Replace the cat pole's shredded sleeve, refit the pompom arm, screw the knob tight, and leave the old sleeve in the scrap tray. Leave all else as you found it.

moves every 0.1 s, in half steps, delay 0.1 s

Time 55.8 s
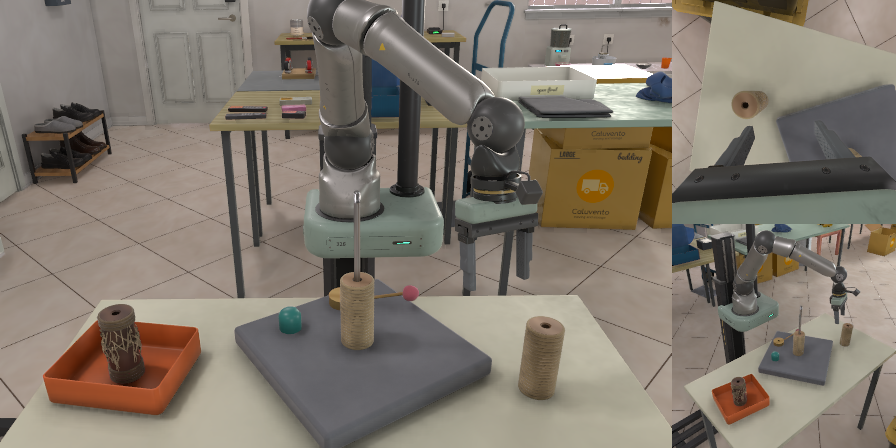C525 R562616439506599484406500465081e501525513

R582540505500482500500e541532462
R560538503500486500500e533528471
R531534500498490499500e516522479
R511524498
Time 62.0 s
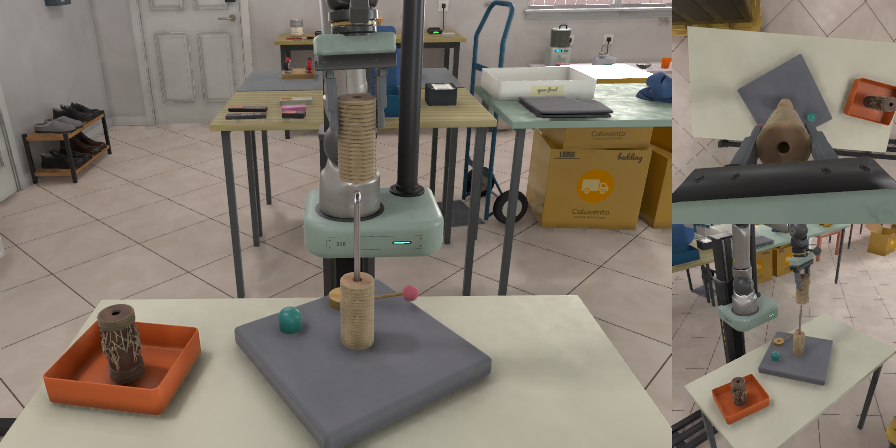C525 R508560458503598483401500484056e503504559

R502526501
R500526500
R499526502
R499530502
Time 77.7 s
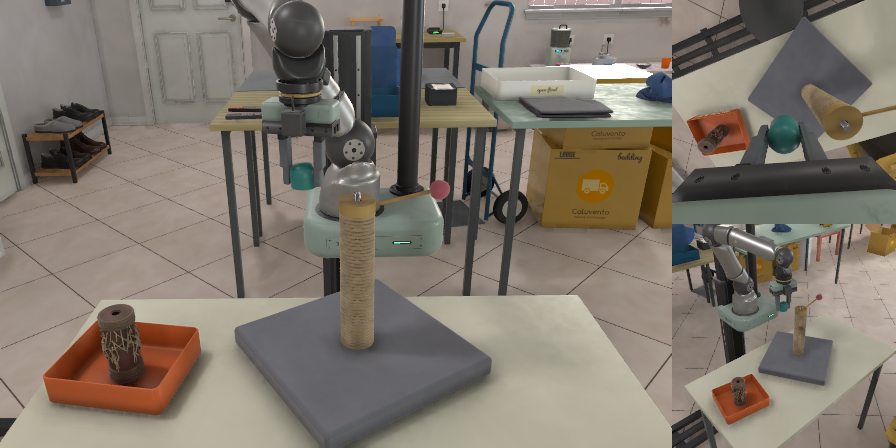C525 R488583467500600500597500477040e461517554

R563460476500464500500
R570470476501464498500
R564488477501468498500
R548504483500476500500
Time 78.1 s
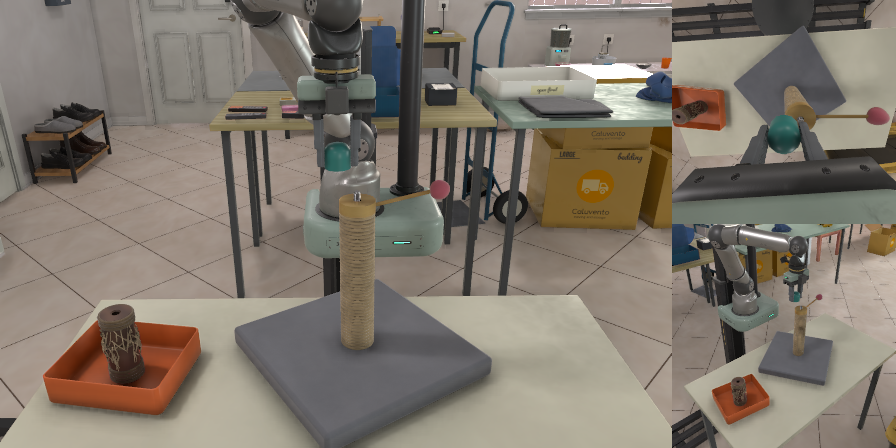C525 R503575462500600500600500505040e463518545

R530518490500482500500
R513522494498486499500
R503514499
R500504500
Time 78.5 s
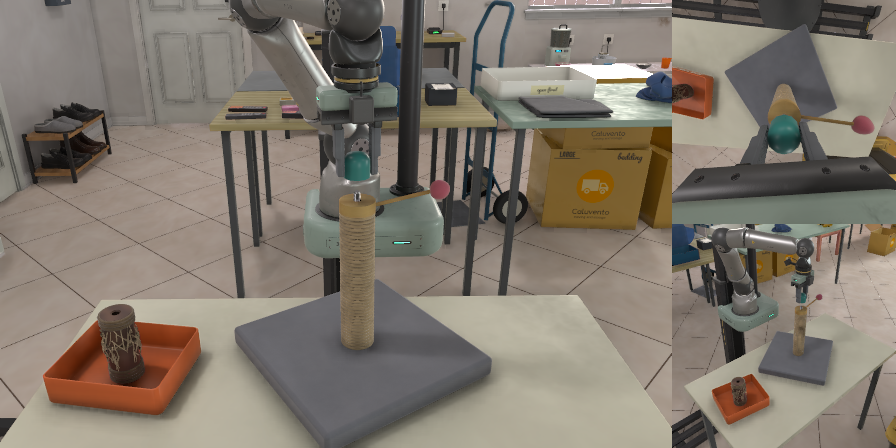C525 R508579460500600500598500518040e464521539

R500500500500500500500
hold
R500502500
R500510500
R500522500
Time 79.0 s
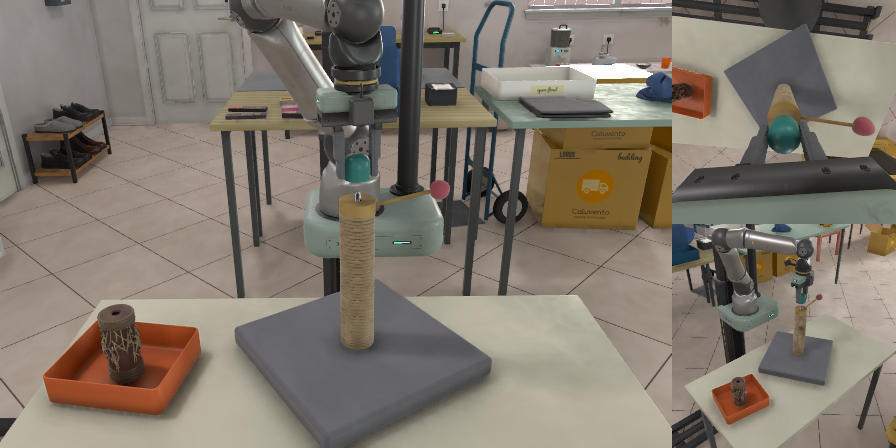C525 R508580460500600500598500518040e463521539

R500528500
R500528500
R500524500
R500520500500506500500
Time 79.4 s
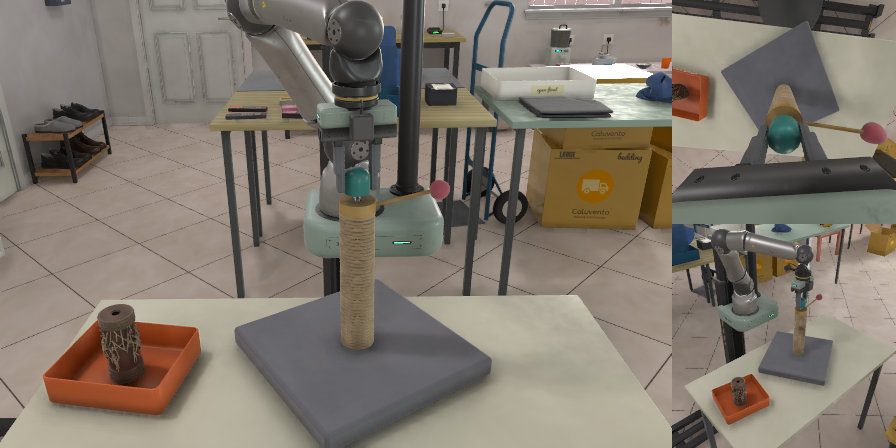C525 R508585460500600500598500518040e462522538

R500510500500536500500
R500502500500570500500
R500502500500592500500
R500502500500602500500
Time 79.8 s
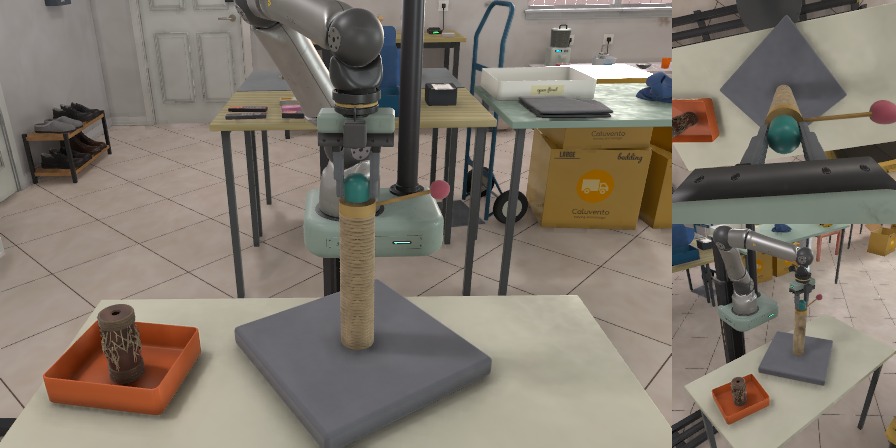C525 R508587460500600500598500481040e466519540

R500502500500606500500
R500504500500608500500
R500504500500608500500
R500504500500608500500
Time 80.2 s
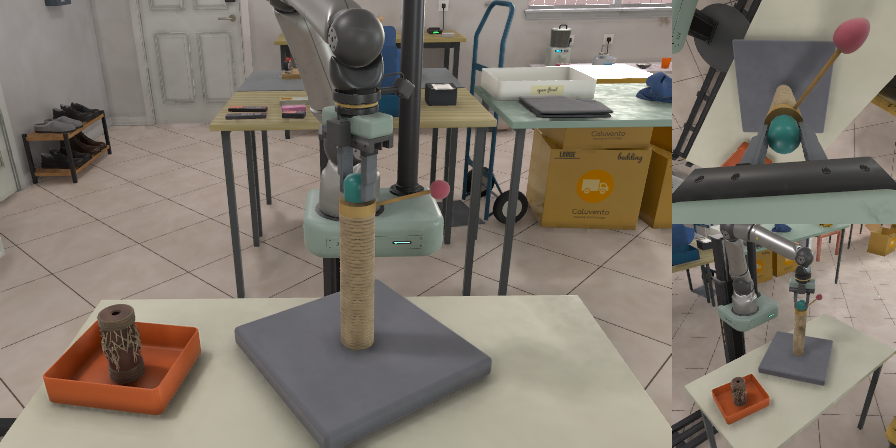C525 R508587460500600500553500415040e478512544

R500504500500608500500
R500504500500608500500e527492505
R500504500500608500500
R500504500500608500500
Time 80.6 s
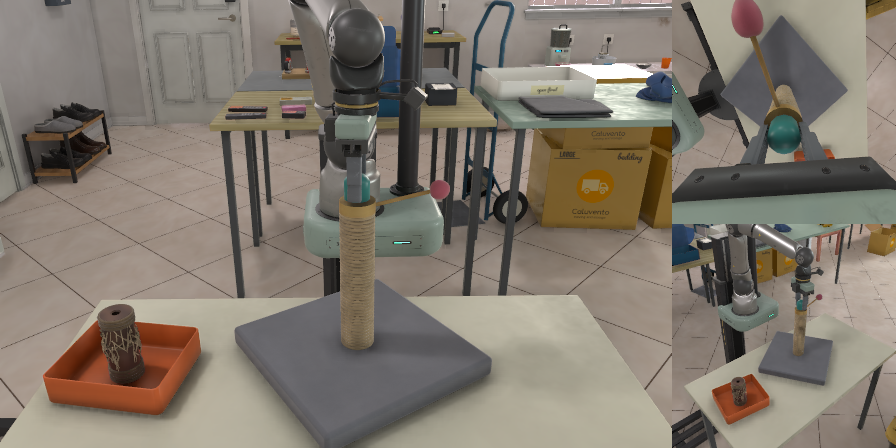C525 R508587460500600500463500407040e488509546

R500504500500608500500
R500504500500608500500
R500504500500608500500
R500504500500608500500
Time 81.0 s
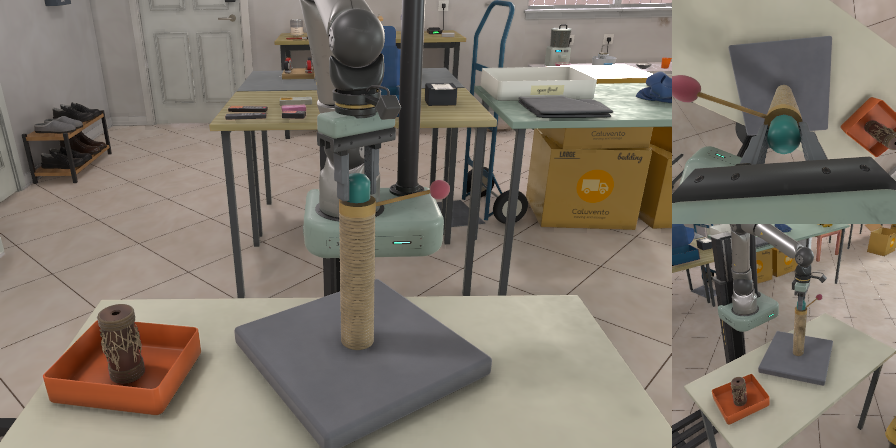C525 R508587460500600500411500455040e493508547

R500504500500608500500
R500504500500608500500e506498502
R500504500500606500500
R500504500500606500500
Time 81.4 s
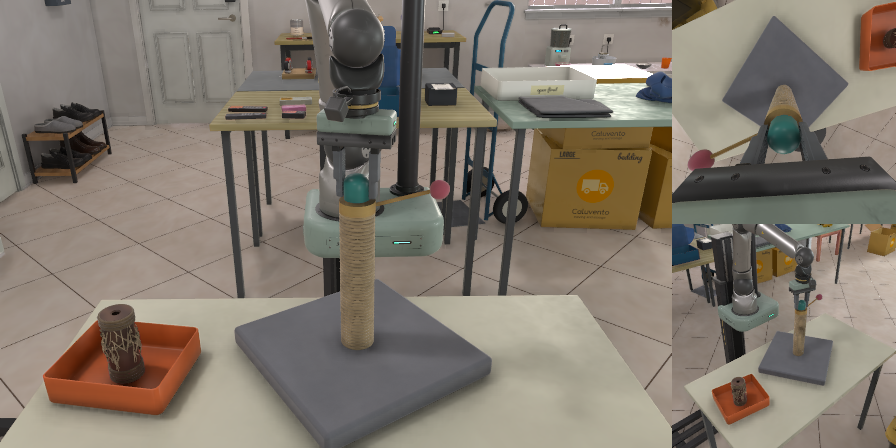C525 R508587460500600500407500536040e496508547

R500504500500608500500
R500504500500608500500
R500504500500608500500
R500504500500608500500
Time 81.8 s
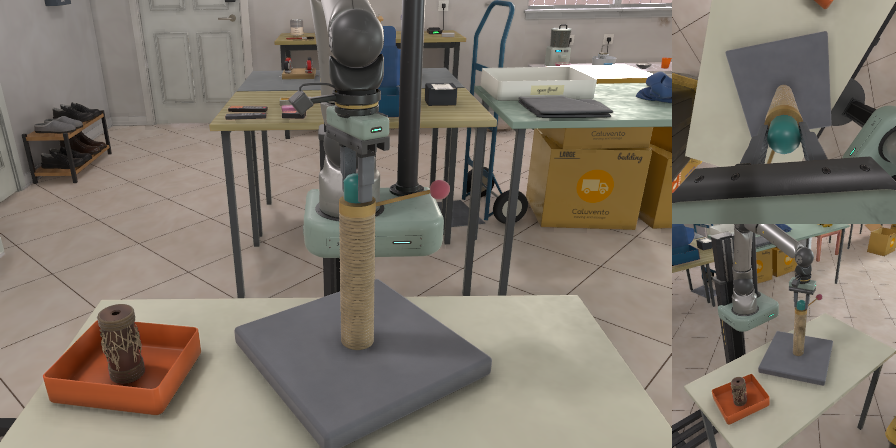C525 R508587460500600500463500593040e498507547

R500504500500608500500
R500504500500608500500
R500504500500608500500e500500500
R500504500500608500500
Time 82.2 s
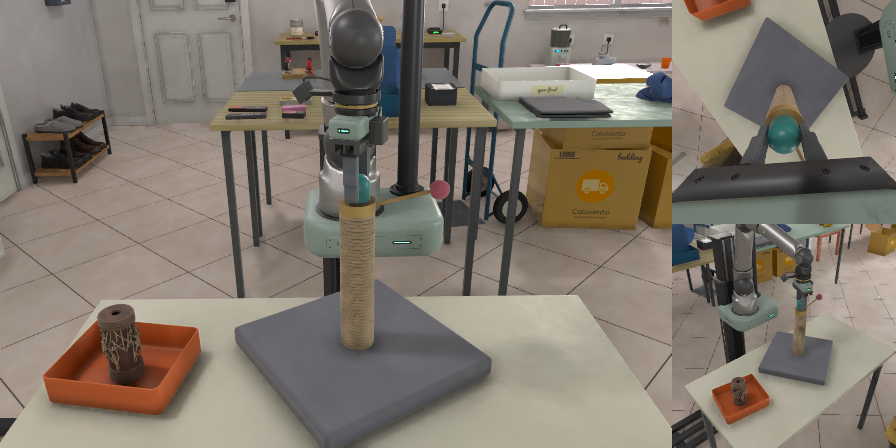C525 R508587460500600500544500590040e500507547

R500504500500608500500
R500504500500600500500
R500504500500566500500
R500504500500532500500
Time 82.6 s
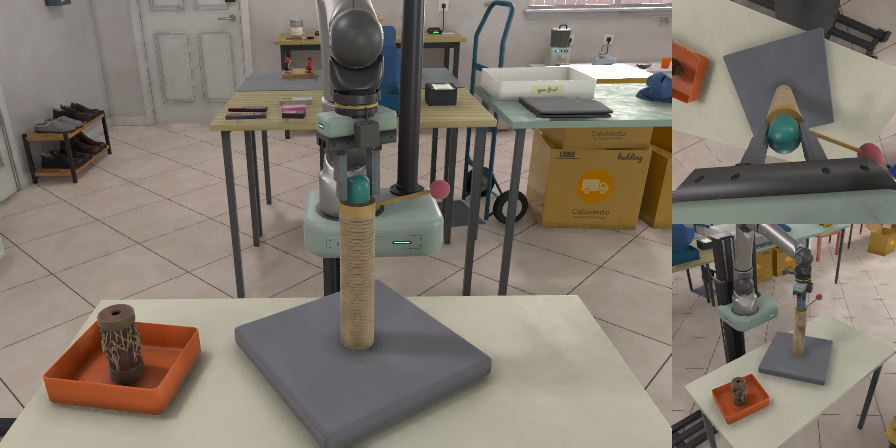C525 R508587460500600500594500534040e501507547

R500504500500516500500
R500504500500512500500e510500499
R500504500500512500500
R500506500502512501500e524500499
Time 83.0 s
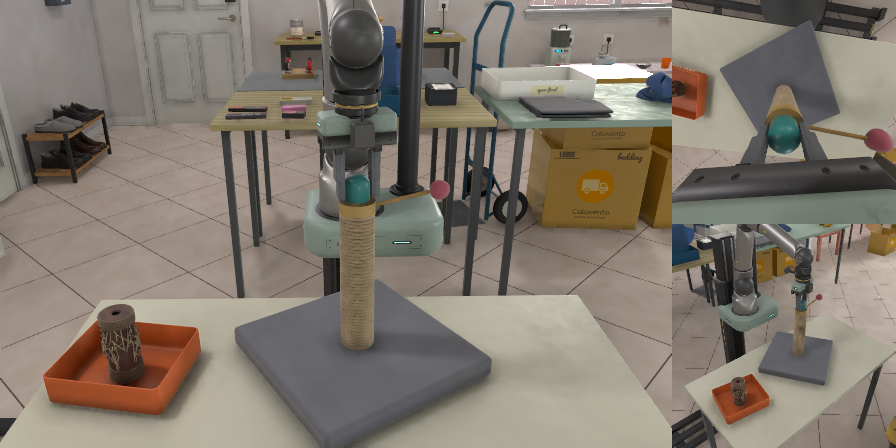C525 R508587460500600500598500520040e502507547

R500506500502512501500e537500497
R500506500500510500500e539500499
R500506500502510501500e537502497
R500506500500512500500e537502497
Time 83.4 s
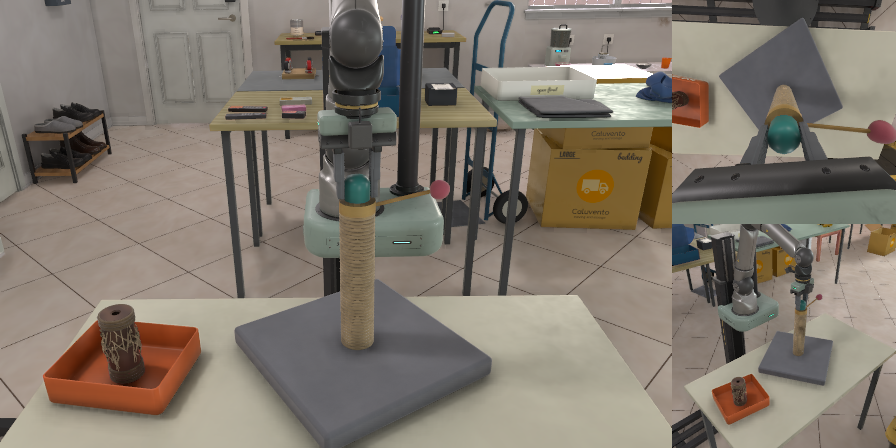C525 R508587460500600500599500511040e509507548

R500506500500512500500e538504496
R500506500502512501500e538504496
R500504500500510500500e535504496
R500504500500506500500e523504498
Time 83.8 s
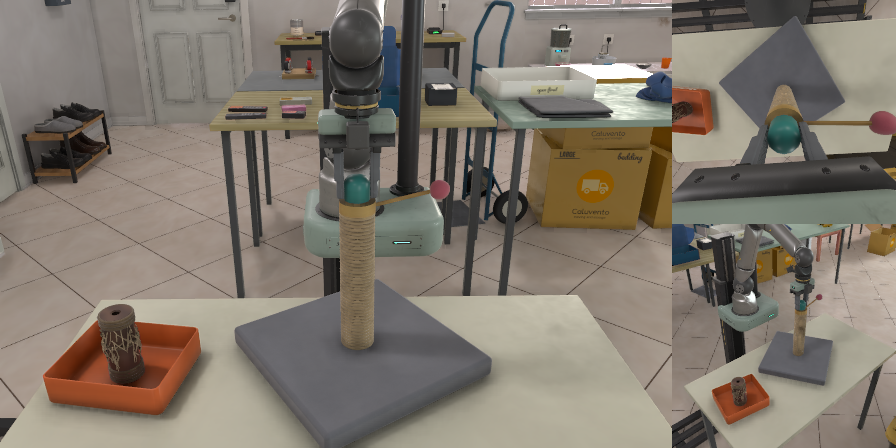C525 R508587460500600500600500501040e516507547

hold
hold
R500504500500498500511
hold
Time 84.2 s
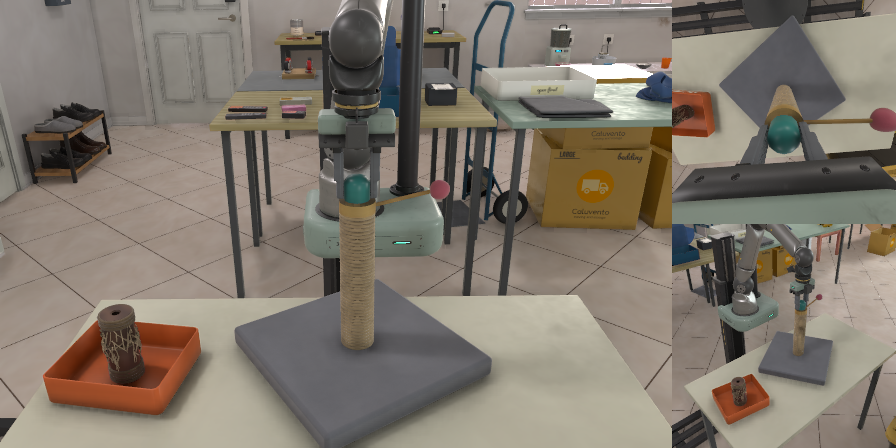C525 R508587460500600500600500498040e519508547

hold
R502500501500476500500
R500500500500442500500
R500500500500416500500
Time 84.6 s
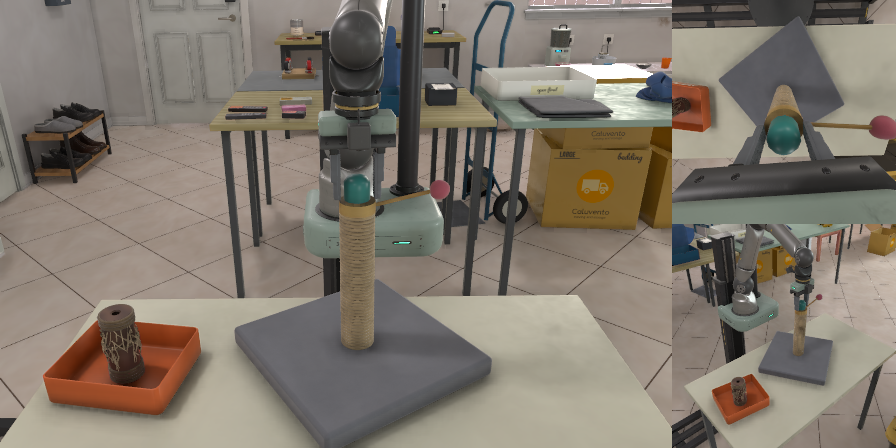C525 R508587460500600500599500512051e519508547

R500500500500400500500
R500500500500392500500
R500500500500392500500
R500500500500392500500
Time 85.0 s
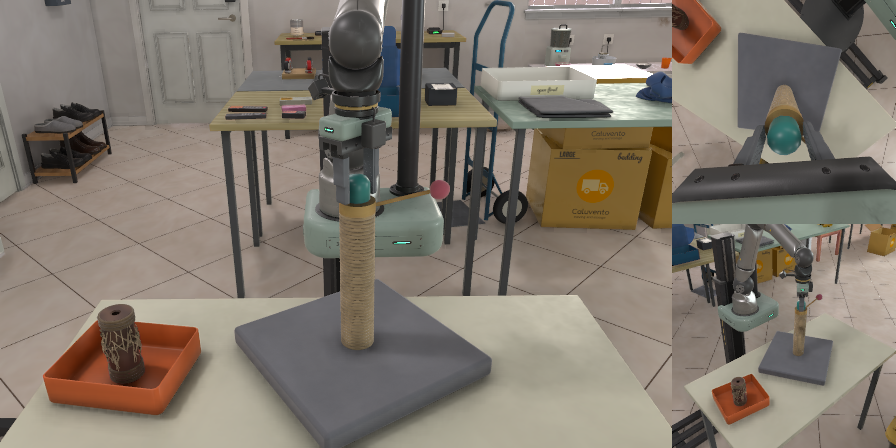C525 R508588460500600500563500578051e517507547

R500500500500392500500
R500500500500392500500
R500500500500392500500
R500500500500392500500
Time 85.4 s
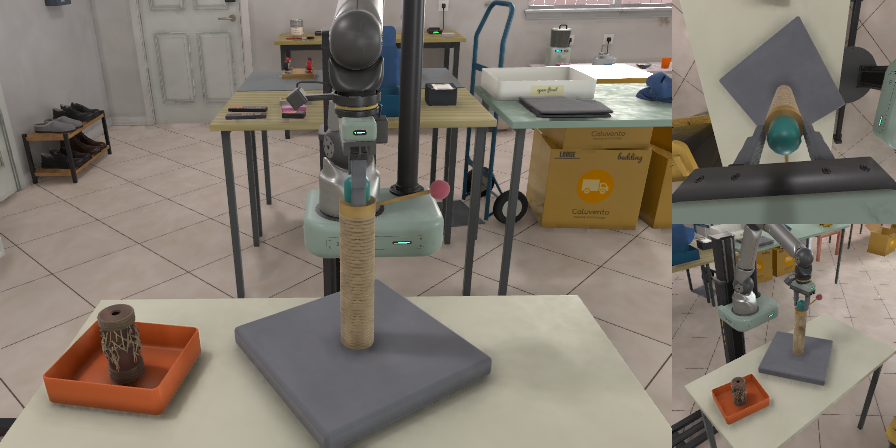C525 R508587460500600500485500599051e515507547

R500500500500392500500
R500498500500392500500
R500500500500392500500
R500500500500392500500
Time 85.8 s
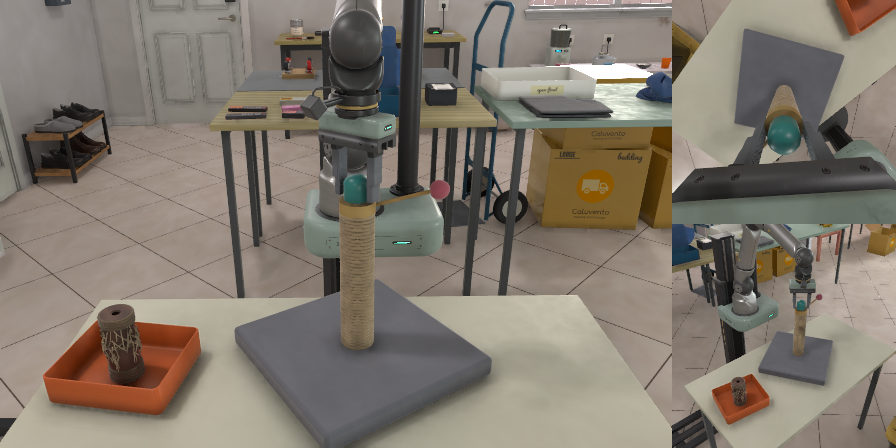C525 R508587460500600500416500555051e513507547

R500500500500392500500
R500500500500392500500
R500500500500392500500
R500500500500392500500
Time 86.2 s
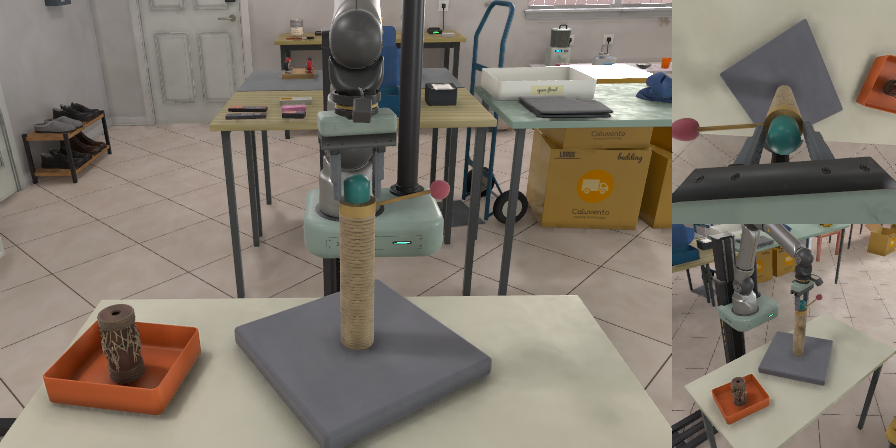C525 R508587460500600500403500475051e512507547

R500500500500392500500
R500500500500392500500
R500500500500394500500
R500500500500392500500
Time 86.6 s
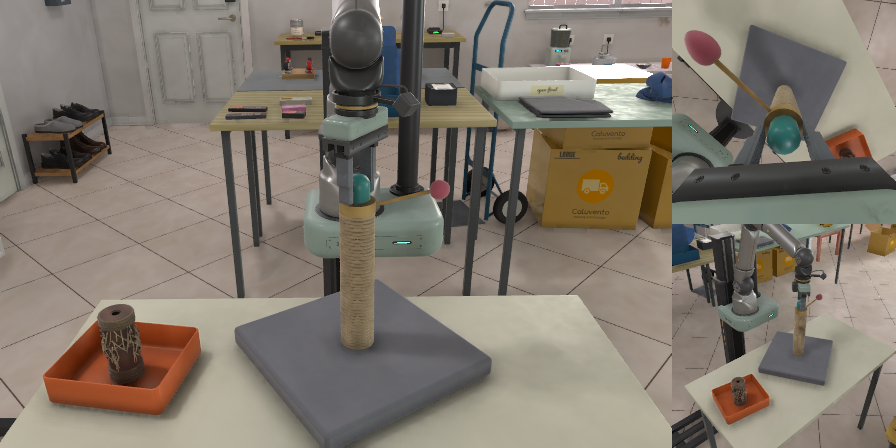C525 R508587460500600500453500412051e511507547

R500498500500392500500
R500498500500392500500
R500500500498392499500e503498502
R500500500498392499500
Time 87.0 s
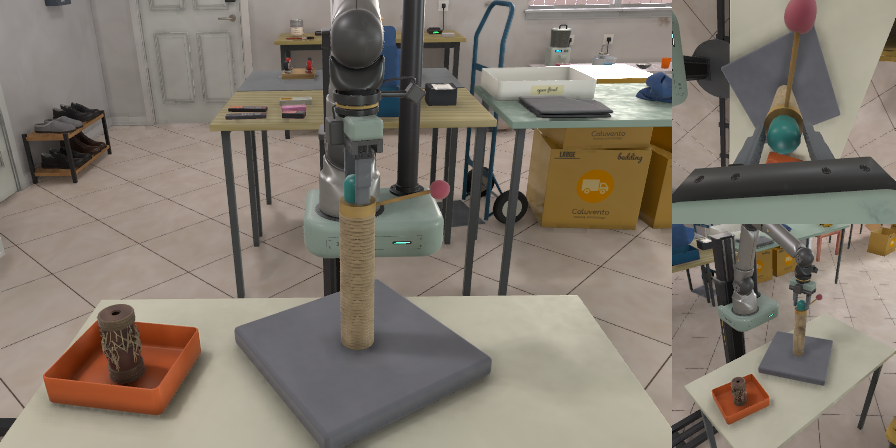C525 R508587460500600501534501406051e510507547

R502500501500392500500
R497500501500392500500
R500500500500392500500
R500502500500418500500e486500500
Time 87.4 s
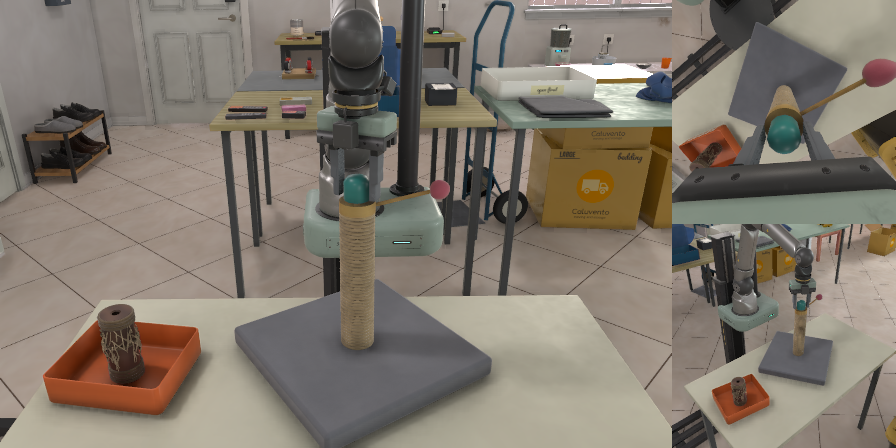C525 R508587460500600500592500461051e509507547

R500502500500456500500e472502499
R498500499500480500500e465502499
R500500500500488500500e463502498
R500500500500488500500e463502498
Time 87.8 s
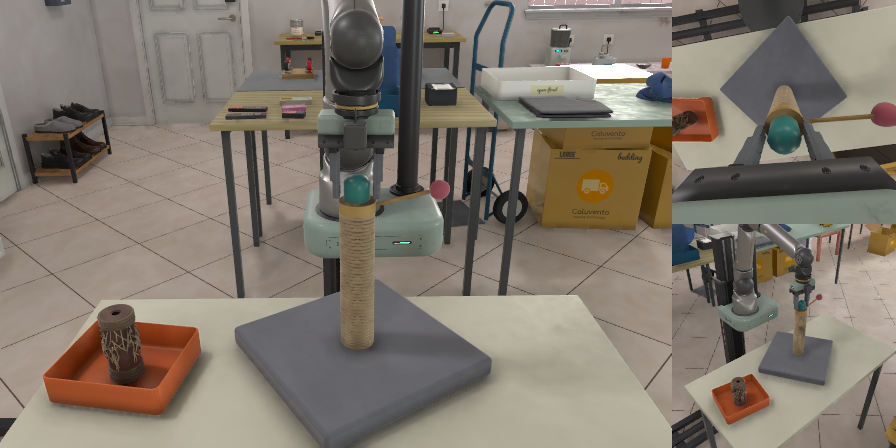C525 R508587460500600500600500493051e504507547

R502500501500488500500e463502498
R503500499500488500500e462504497
R501498498498488499500e462506497
R500498500498486499500e464506496
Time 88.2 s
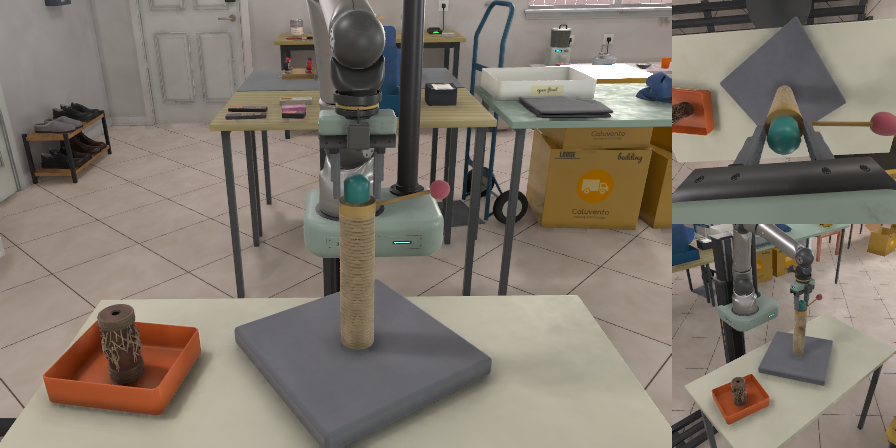C525 R508587460500600500600500504051e494508547

R502500501500486500500e465506495
R503500499501488498500e467508493
R500500500501488498500e467510493
R500500500500488500500e467510493
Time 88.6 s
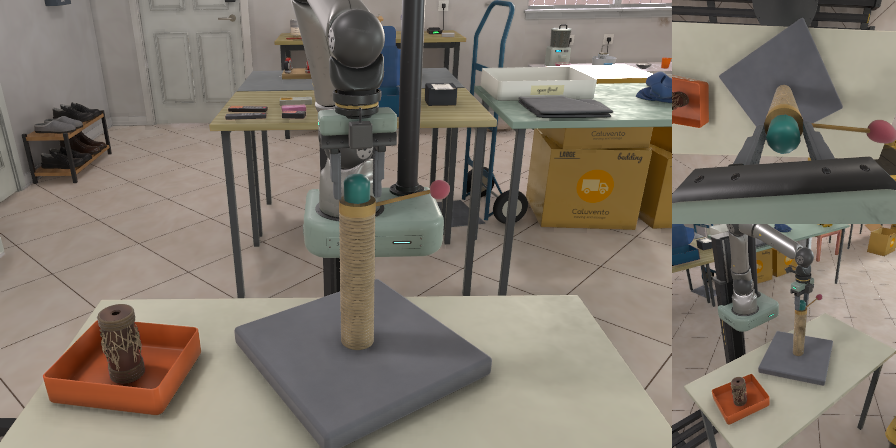C525 R508587460500600500599500513051e488509546

R500500500500490500500
Re489504498
hold
R500500500500500500460
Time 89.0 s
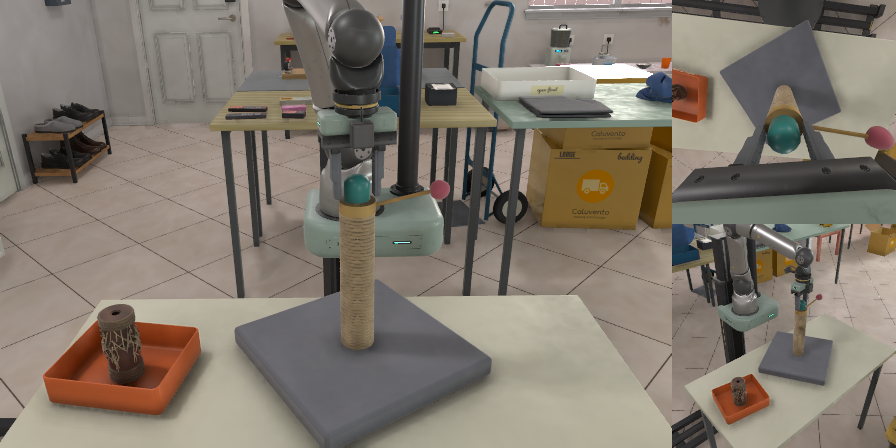C525 R508587460500600500598500518051e483510545

R502500501500500500460
R500500500500500500460
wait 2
R500500500500522500500e492502497
R500500500500558500500e500500500
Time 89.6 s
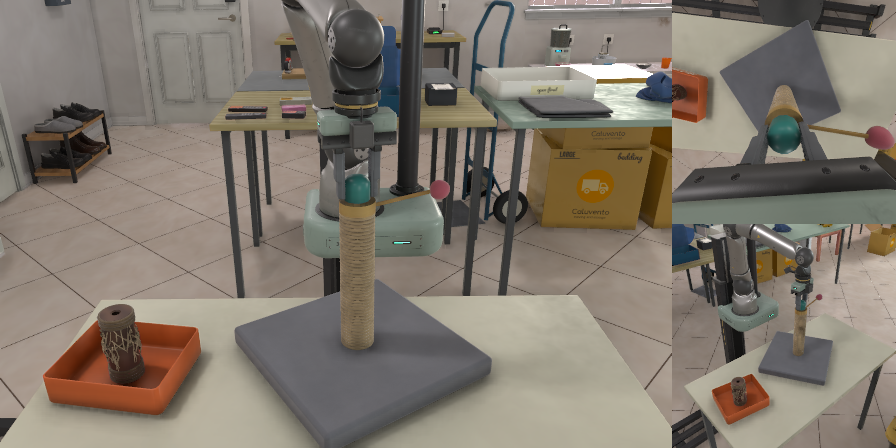C525 R508587460500600500598500518039e483511545

R500500500500586500500
R500500500500600500500
R500500500500606500500
R500500500500608500500
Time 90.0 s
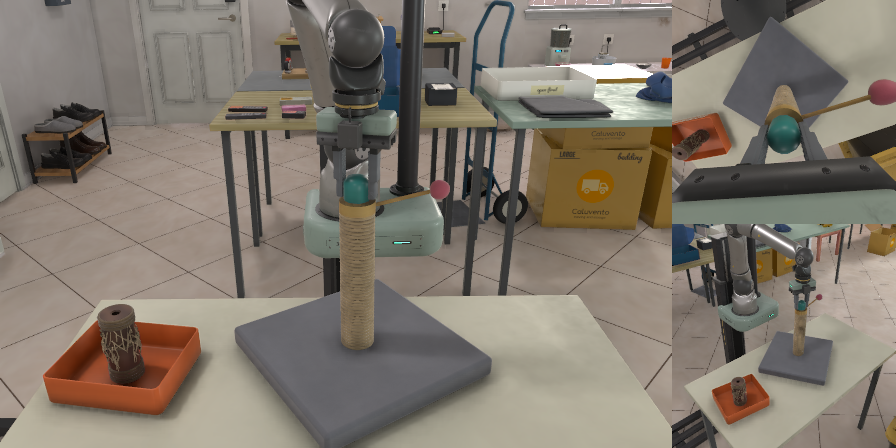C525 R508587460500600500592500460039e487509546

R500500500500608500500
R500500500500608500500
R500500500500608500500
R500500500500608500500
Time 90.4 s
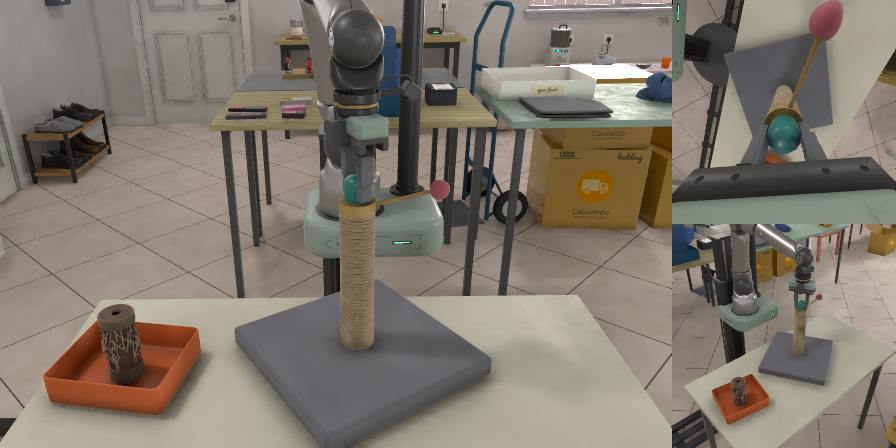C525 R508587460500600500533500405039e492508547

R500500500500608500500
R500500500500608500500
R500500500500608500500
R500500500500608500500
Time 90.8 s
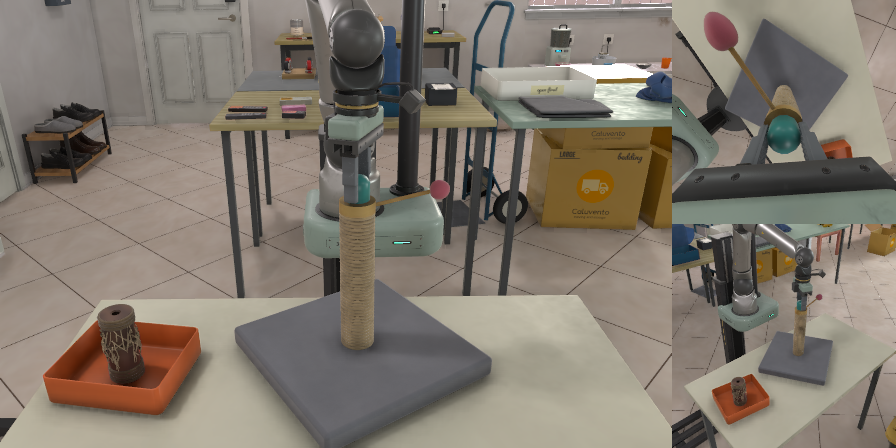C525 R508587460500600500452500412039e496507547

R500500500500608500500
R500500500500608500500
R500500500500608500500
R500500500500608500500
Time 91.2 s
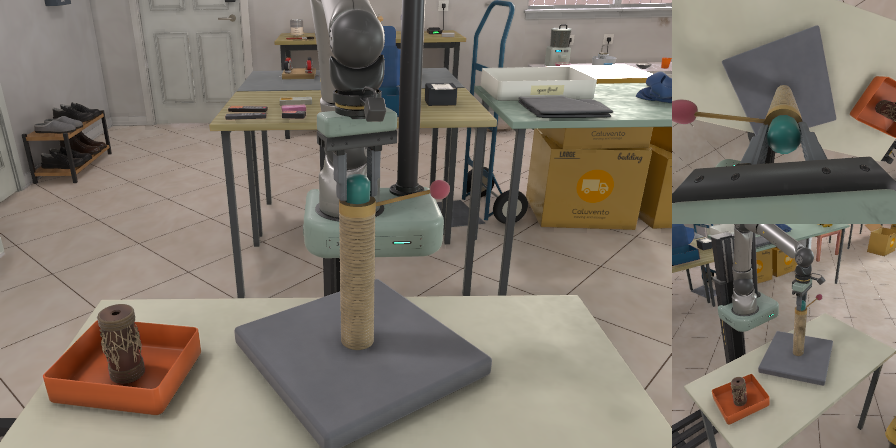C525 R508587460500600500403500477039e498507547

R500500500500608500500
R500500500500608500500
R500500500500608500500e499500502
R500500500500608500500
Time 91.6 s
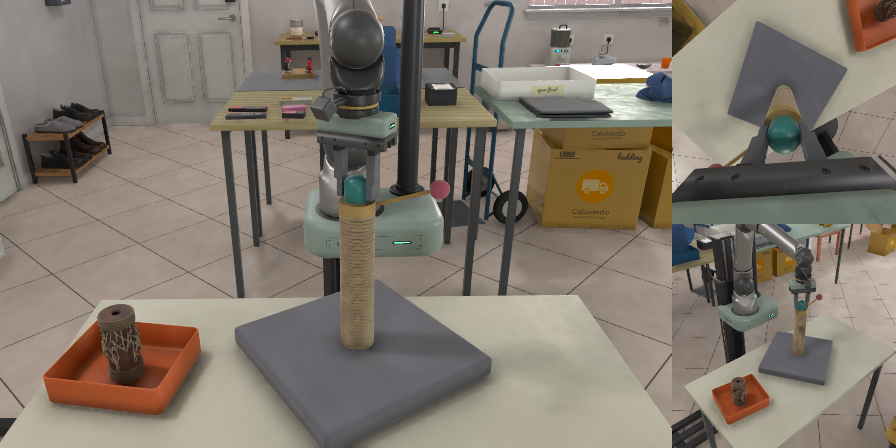C525 R508587460500600500417500556039e500507547

R500500500500608500500
R500500500500608500500
R500500500500608500500
R500500500500608500500
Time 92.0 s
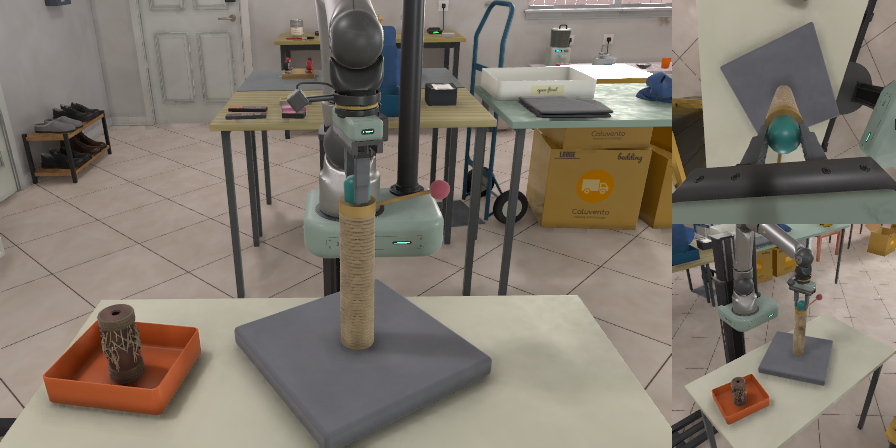C525 R508587460500600500486500599039e501507547

R500500500500608500500
R500500500500608500500
R500500500500608500500
R500500500500608500500
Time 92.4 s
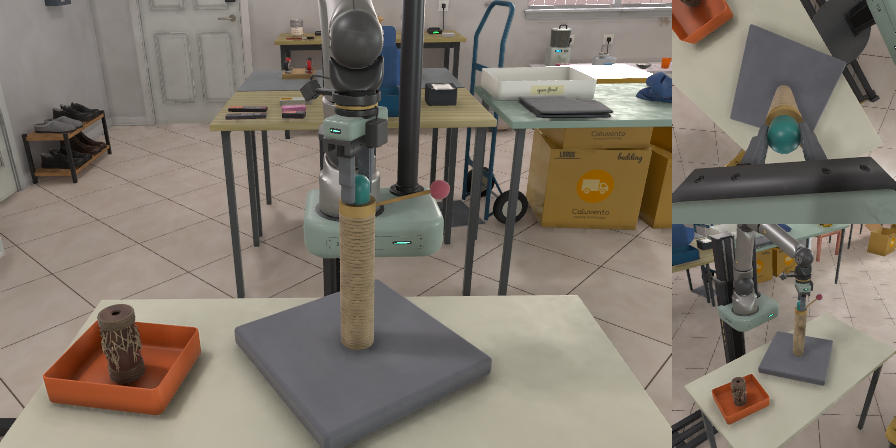C525 R508587460500600500563500577039e503507547

R500500500500582500500
R500500500500544500500
R500500500500520500500
R500500500500514500500
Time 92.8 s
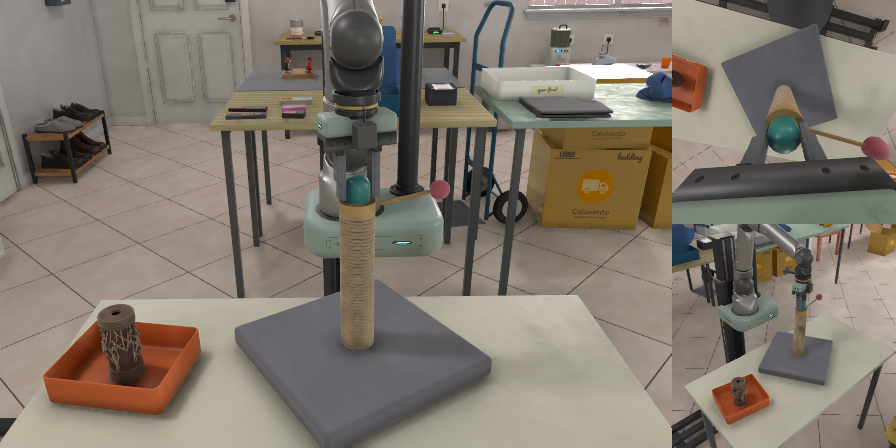C525 R508587460500600500596500528039e504507547

R500500500500512500500
R500502500500512500500
R500502500500512500500e522500500
R500502500500512500500e536498499
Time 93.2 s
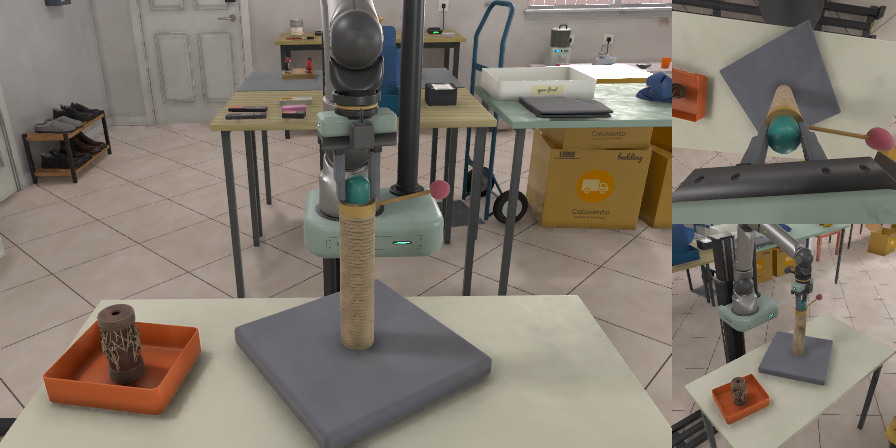C525 R508587460500600500598500518039e504507547

R500504500500514500500e539500499
R500504500500514500500e537502497
R500502500500512500500e537504497
R500504500500512500500e538504496
